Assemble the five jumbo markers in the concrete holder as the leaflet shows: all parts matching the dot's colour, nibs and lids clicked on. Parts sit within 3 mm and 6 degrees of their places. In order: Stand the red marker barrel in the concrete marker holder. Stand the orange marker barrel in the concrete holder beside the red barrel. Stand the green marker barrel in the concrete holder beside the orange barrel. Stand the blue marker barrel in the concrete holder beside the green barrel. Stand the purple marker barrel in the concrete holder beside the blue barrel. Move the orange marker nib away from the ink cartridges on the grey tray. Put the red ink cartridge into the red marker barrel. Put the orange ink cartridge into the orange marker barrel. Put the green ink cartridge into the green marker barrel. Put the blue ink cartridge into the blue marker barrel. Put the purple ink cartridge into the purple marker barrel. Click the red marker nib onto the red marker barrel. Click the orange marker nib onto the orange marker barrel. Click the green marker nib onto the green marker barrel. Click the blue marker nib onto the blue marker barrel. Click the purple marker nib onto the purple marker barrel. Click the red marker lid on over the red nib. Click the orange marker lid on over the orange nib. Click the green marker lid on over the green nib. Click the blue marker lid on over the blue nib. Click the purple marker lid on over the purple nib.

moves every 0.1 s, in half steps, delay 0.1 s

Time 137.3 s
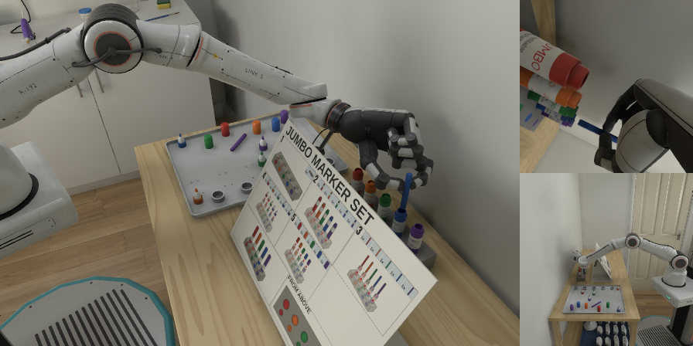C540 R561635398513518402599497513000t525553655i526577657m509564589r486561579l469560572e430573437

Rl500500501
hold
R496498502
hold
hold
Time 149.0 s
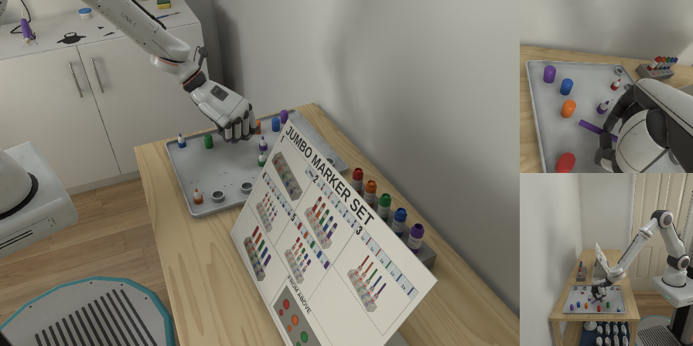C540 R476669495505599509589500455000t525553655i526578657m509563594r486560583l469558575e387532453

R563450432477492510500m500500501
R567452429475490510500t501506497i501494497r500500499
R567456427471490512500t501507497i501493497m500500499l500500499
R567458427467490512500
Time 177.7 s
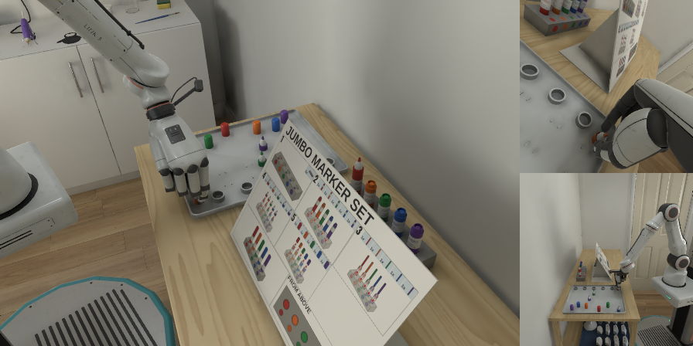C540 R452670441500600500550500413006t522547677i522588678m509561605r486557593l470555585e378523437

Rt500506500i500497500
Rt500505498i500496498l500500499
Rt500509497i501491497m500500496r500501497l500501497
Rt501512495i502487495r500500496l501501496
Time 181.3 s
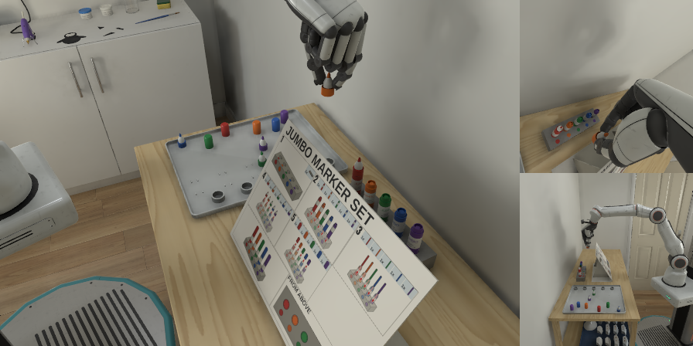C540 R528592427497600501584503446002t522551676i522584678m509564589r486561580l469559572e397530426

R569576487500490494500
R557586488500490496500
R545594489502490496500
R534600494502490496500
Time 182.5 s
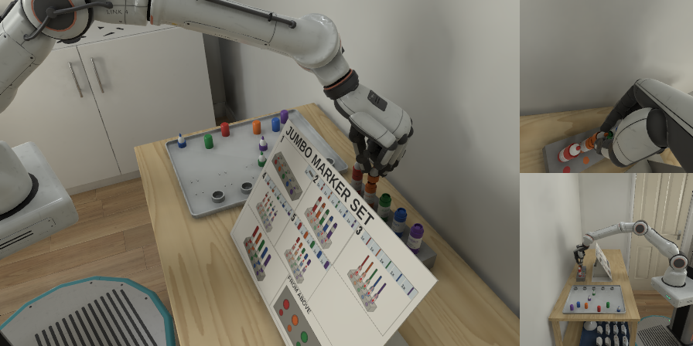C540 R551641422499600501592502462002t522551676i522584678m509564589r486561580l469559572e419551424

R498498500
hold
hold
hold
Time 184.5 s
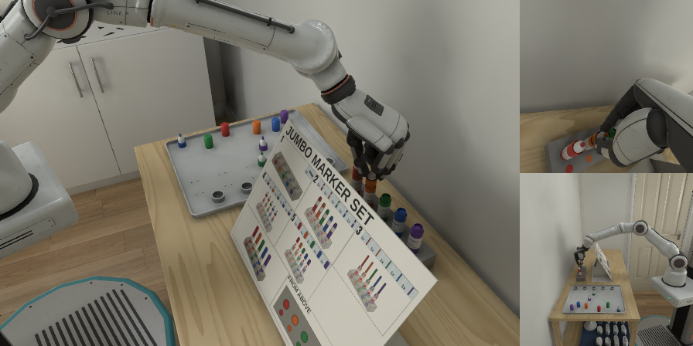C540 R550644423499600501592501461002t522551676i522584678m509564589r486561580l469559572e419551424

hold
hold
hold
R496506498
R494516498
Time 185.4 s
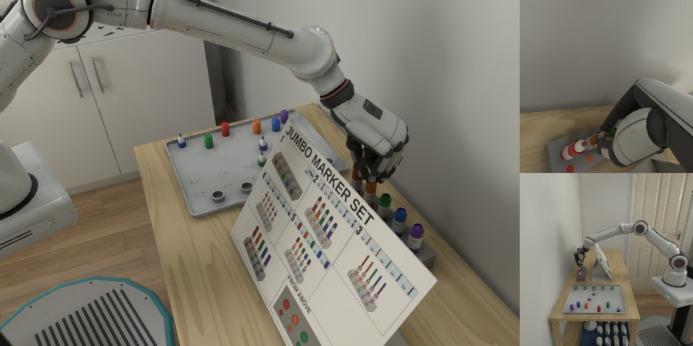C540 R550646422500600500592500462002t522551676i522584678m509564589r486561580l469559572e419551424

R494514500
R496504500
R498494500
R498488500
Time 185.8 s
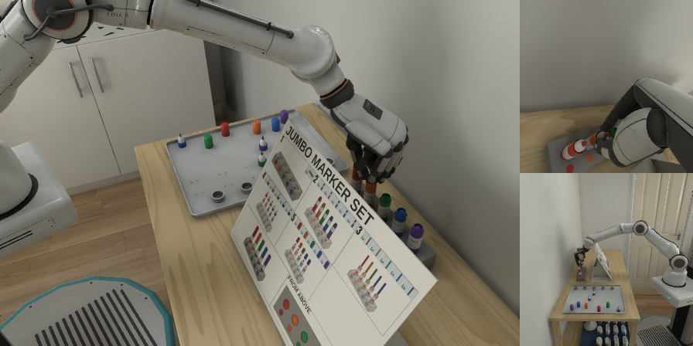C540 R550646422500600500592500462002t522551676i522584678m509564589r486561580l469559572e419551424

R498488500
hold
R498494500
hold
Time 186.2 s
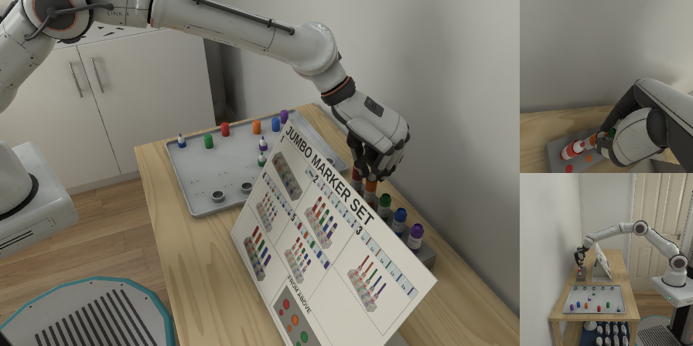C540 R550644422499600500592501461002t522551676i522584678m509564589r486561580l469559572e419551424

hold
hold
R496502500t501519494i503481494m500500501
R496506500
R498504500t501506498i501494498
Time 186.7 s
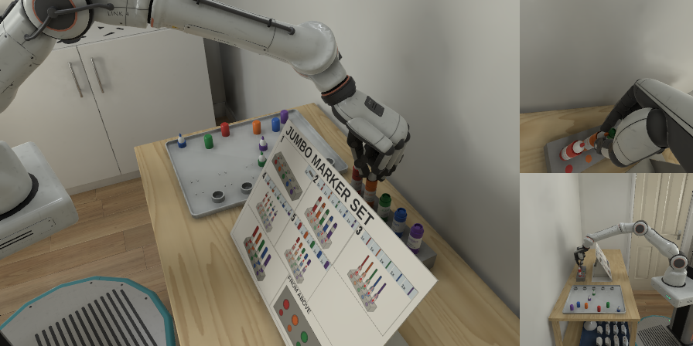C540 R550645422499600500592501461002t522551676i522584678m510564589r486561580l469559572e419551424

Rt500499500i500501500m500500499
Rt500498500i500502500m500500499
Rt500498500i500502500
Rt500498500i499502500
Rt500494500i499505500m500499503r500499502l500499502
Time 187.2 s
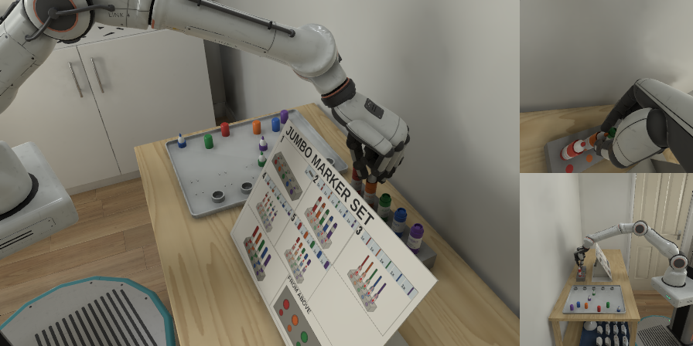C540 R550645422499600500592501461006t521548677i522586678m510564589r486561580l469559572e420551424

Rt500490500i499509500r500500505l501497504
Rt500491500m499498509r500499506l501497507
Ri500504500m499499506r500499504l501499505
Rm499499510r500495506l500499503
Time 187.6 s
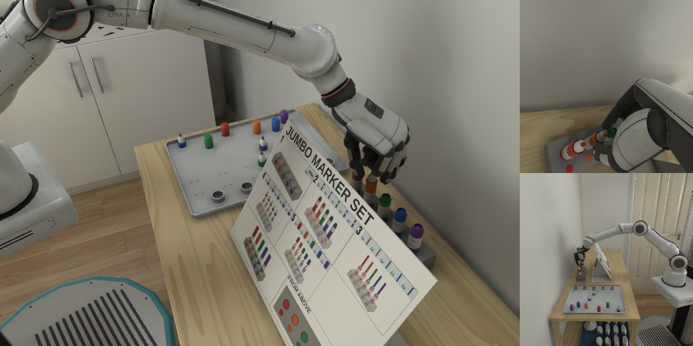C540 R550645422499600501592501461018t521539677i521595678m509563593r486560584l470556577e420551424

Rm500500507r500497507l500500502
Rm500500507r500499506l500500502
Rr500500503l501500502
Rr500500502l501500502
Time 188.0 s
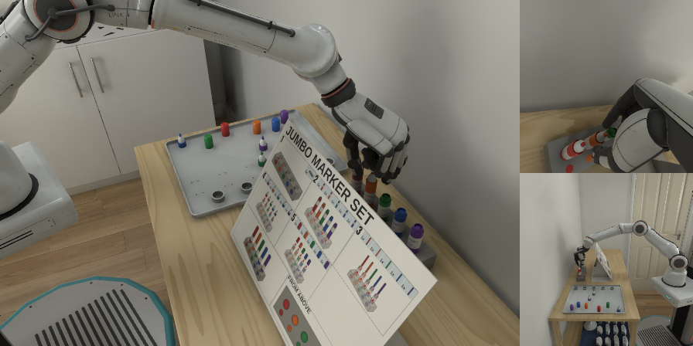C540 R550645422499600501592501461020t521538677i522596678m509561603r486557592l469556581e420551424

Rl501500503
hold
R498494502
R496478502
R494460504
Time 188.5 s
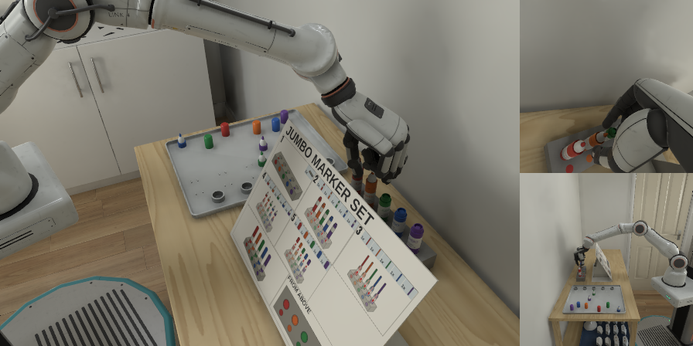C540 R550645422499600501592501461020t521538677i522596678m509561605r486557594l470556584e419551424

R481448515500502498500
R466448530
R444460548500502500500
R429476563500504502500
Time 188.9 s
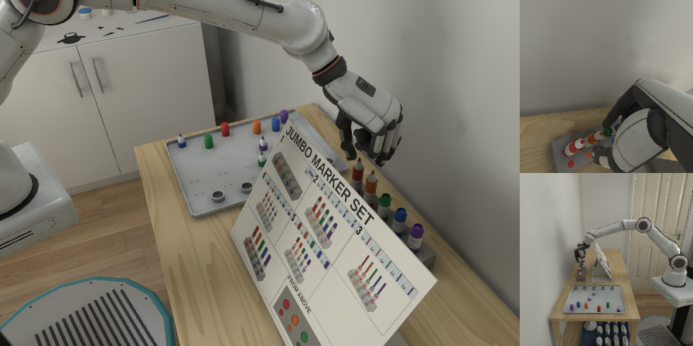C540 R546634427500600501592500460020t521538677i522596678m509561605r486557594l470556584e414545425

R423490571500504502500
R419498572500504502500
R419508570500504502500
R421514570500504502500
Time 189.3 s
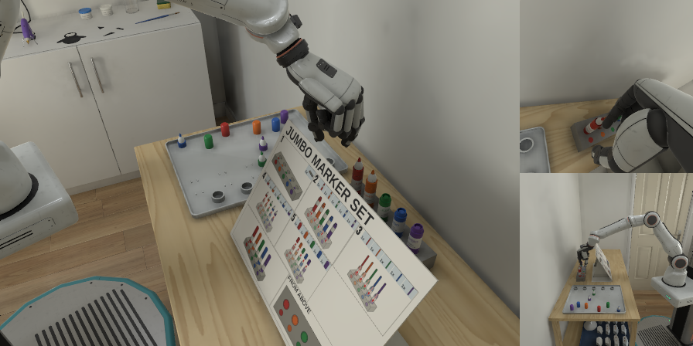C540 R529633442501600501590500457020t521538677i522596678m509561605r486557594l470556584e403535430

R423520569500504502500
R423524569500504504500
R423530567500506504500
R425536565500506502500
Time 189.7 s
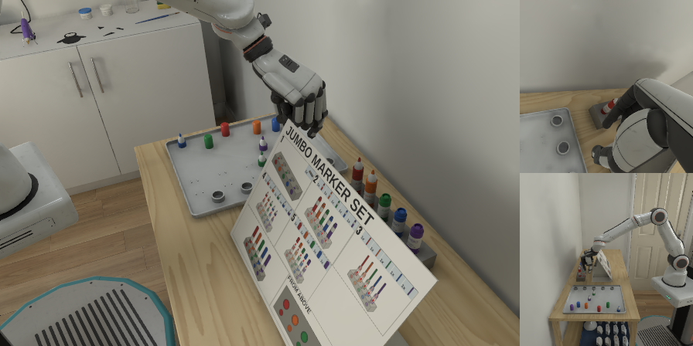C540 R513637456501600500589499454020t521538677i522596678m509561605r486557594l470556584e393529435

R427542563500504502500
R432548559500504502500
R438560552
R449566542500502502500
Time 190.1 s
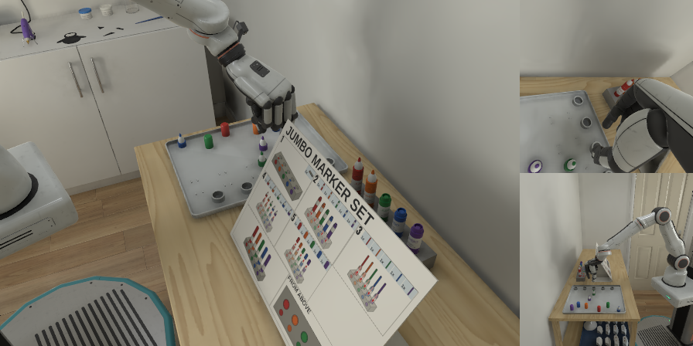C540 R498647470501600500587499451020t521538677i522596678m509561605r486557594l470556584e389528440

R466560528
R483546513
R492526503
hold
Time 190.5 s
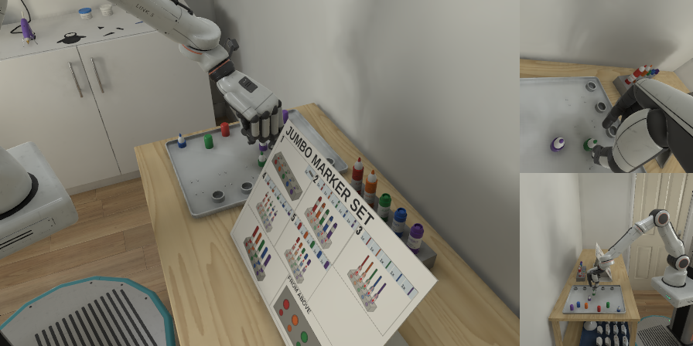C540 R492659475500600499587499450020t521538677i522596678m509561605r486557594l470556584e391531446

hold
hold
R500498498
R500498498500502500500
R498512498
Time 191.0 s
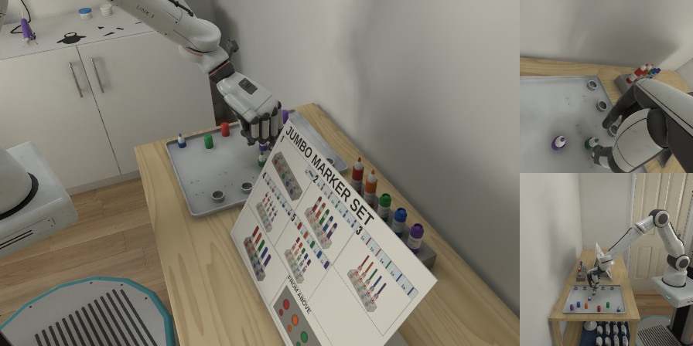C540 R492660475500600500587500450020t521538677i522596678m509561605r486557594l470556584e391531446

R498534498
R498546496
R498540496
R498528498
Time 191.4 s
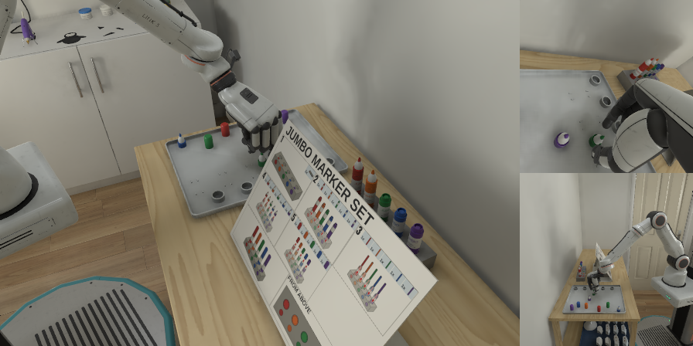C540 R492667475500600499586500450020t521538677i522596678m509561605r486557594l470556584e394534448

R498512500
hold
hold
R498498498t500505500i500495500
hold
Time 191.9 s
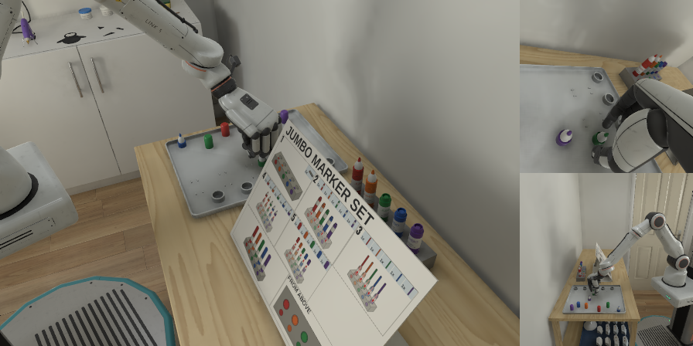C540 R492670475500600500586500450020t521538677i522596678m509561605r486557594l470556584e396535449

Rt500505500i500494500
Rt500504500i500494500
Rt500504500i500494500
Rt500504500i500494500
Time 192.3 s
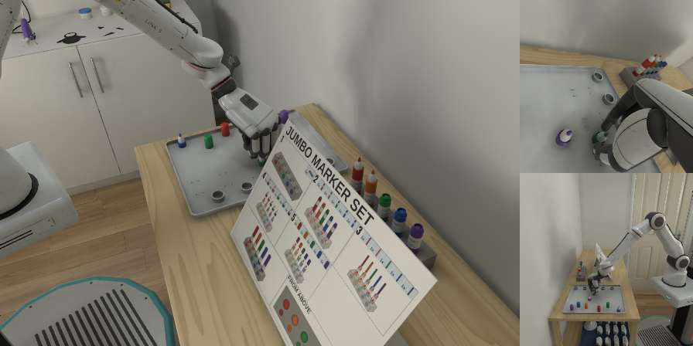C540 R492670475500600500586500450011t521543677i522590678m509561605r486557594l470556584e396535449

Rt500504500i501494500
Rt500504500i501494500
Rt500501500i500498500
Rt500505499i500494498m500500499r500501498l500500499
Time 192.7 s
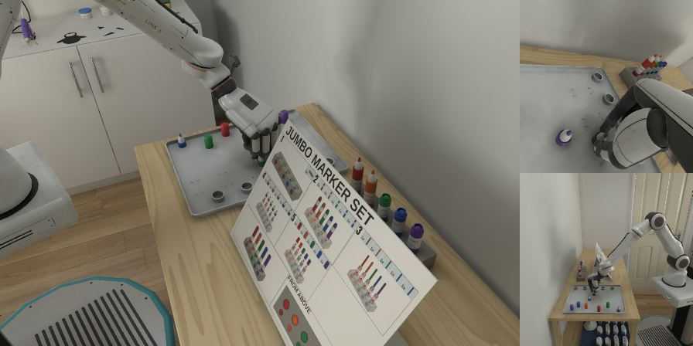C540 R492670475500600500586500450004t521547677i523583679m509562605r486557594l470556584e396535449

Rt501510497i501490496m500500496r500500496l500500496
Rt501513496i502487495m500500495r500500496l501500496
Ri502489496m500500495r500500496l501501496
Rt501513496i502487496m500500495r500500496l501501496
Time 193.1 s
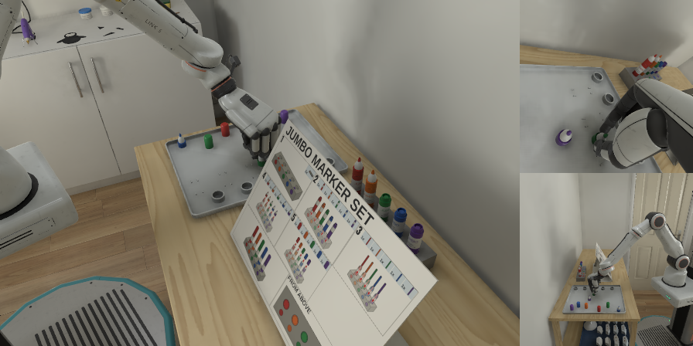C540 R492670475500600500586500450003t521548677i523582678m509562602r486557591l470556581e396535449

Rm500500496r500500496
Rm500500496r499501496l500501497
Rm500500496r499501496l500501497
hold
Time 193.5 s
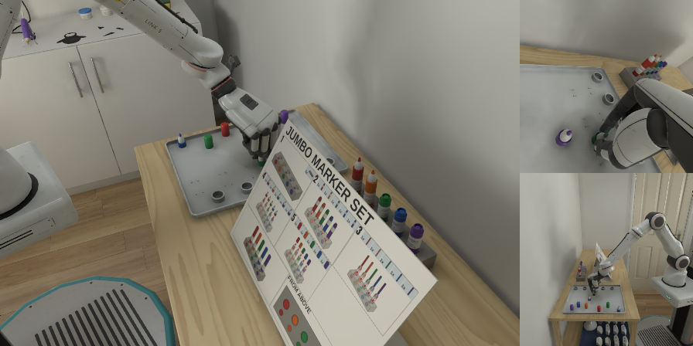C540 R492670475500600500586500450002t521548676i522582678m509562597r486557586l470557577e396535449

Rm500500496r500501496l500501497
R500498498
Rm500501496r500502498l500501498
hold
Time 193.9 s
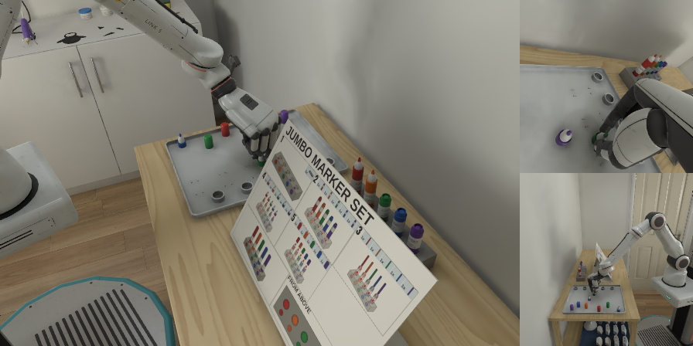C540 R492670475500600500586500450003t521548676i522582678m509562592r486558581l469559573e396535449

Rm500501498r499502499
hold
R498496498t501514496i502486496r499502499
R500478498t502515496i503485495
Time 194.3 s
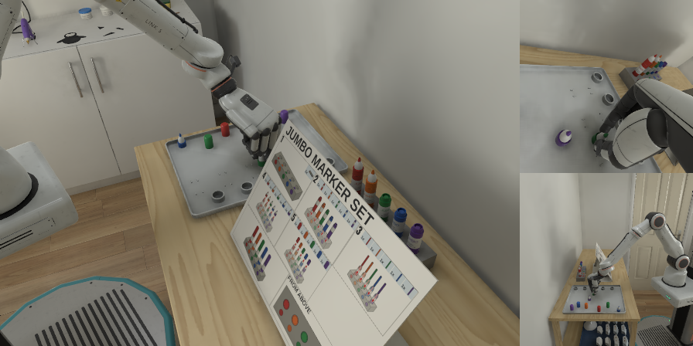C540 R492670475500600500586500450003t521548676i522582678m509564589r485560580l469559572e396535449

R500456498r500501499
R502432496500498500500
R507416492
R515404485500498500500
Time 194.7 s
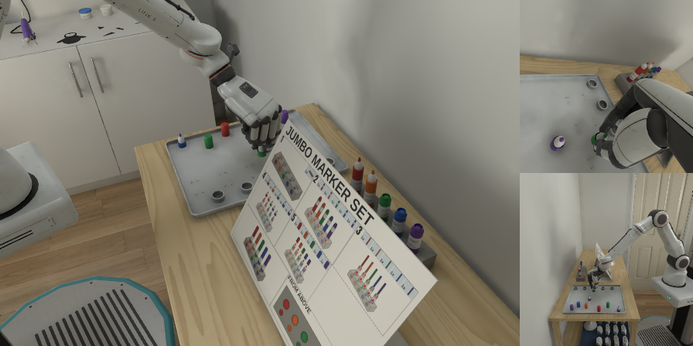C540 R492659474501600500587499450003t522548677i523581678m509564589r486561580l469559572e392532446

R522402478500498500500
R528406468500496500500
R537408461
R543418453500498502500
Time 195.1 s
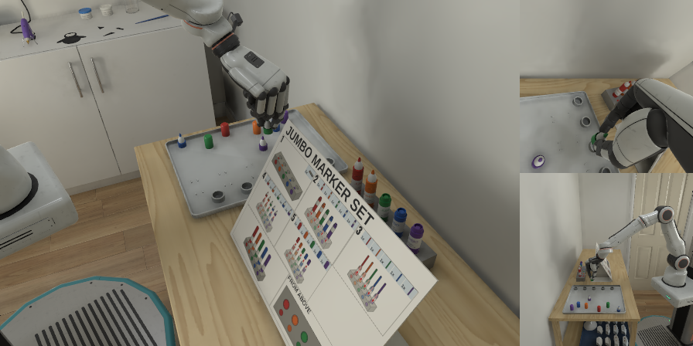C540 R498639469501600500588499452003t522548677i523581678m509564589r486561580l469559572e385526440

R550426447500498500500
R556434442500496500500
R561442438
R565450433498498498500
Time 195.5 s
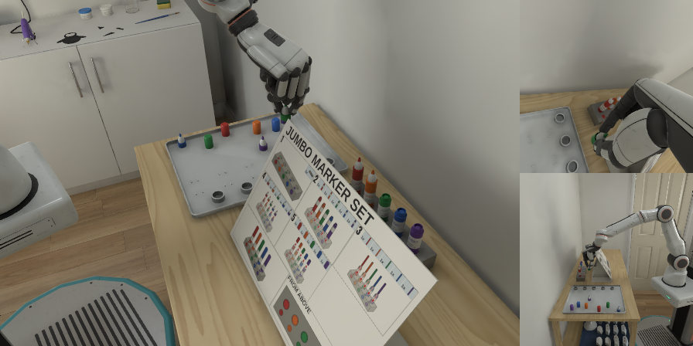C540 R509623458500600500589500454003t522548677i523581678m509564589r486561580l469559572e386525435

R567460431498496498500
R569470427500496498500
R570480425
R569490427500498496500
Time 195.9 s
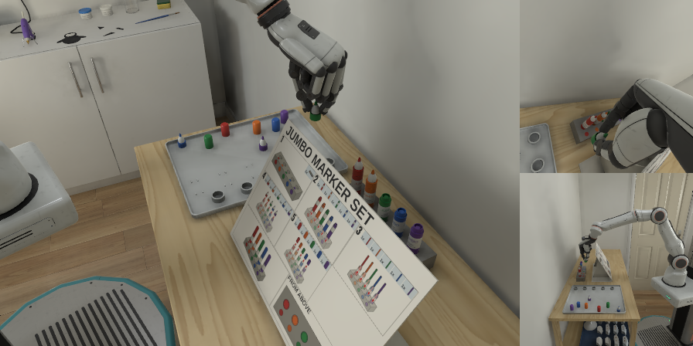C540 R525616442499600500590500457003t522548677i523581678m509564589r486561580l469559572e393528431

R571498427498496496500
R571512427
R569522427500498496500
R565536431500498496500t502516495
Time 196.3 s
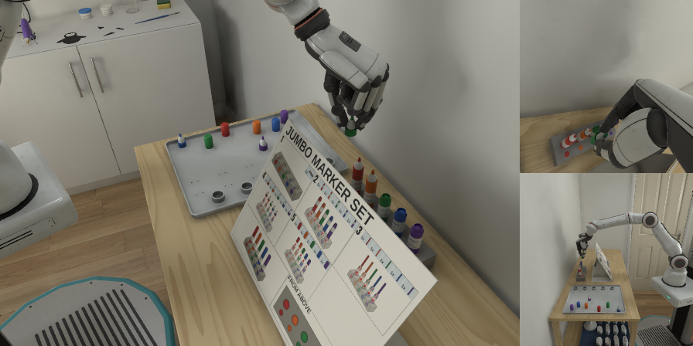C540 R541617427500600499591500459003t522548677i523581678m509564589r486561580l469559572e405536426

R561548436500498496500
R552566448500498496500
R541576459
R524572476498498496500
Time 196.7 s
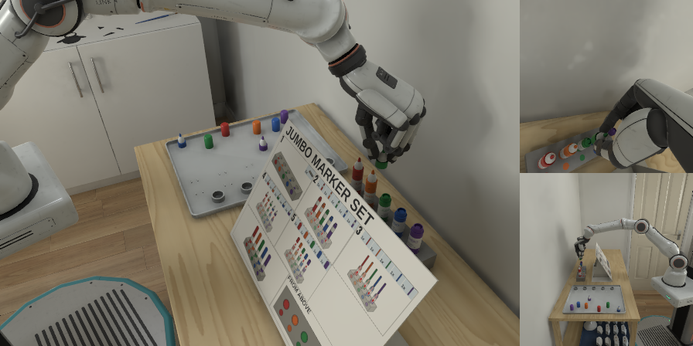C540 R553629414500600500592500461003t522549676i523582678m509564589r486561580l469559572e417548421

R509560489
R500542498
R498526502
hold
